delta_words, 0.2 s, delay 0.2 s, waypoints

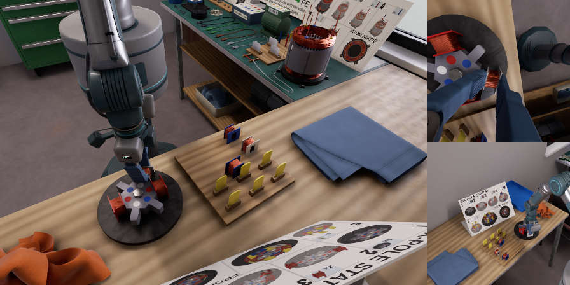R -160 498 406, -1 99 13, -2 -13 99, 25. Camera 1358, 2 71 70, 100 -3 0

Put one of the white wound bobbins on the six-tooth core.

R right 1 up 1 near 11 ccw 1 close 6
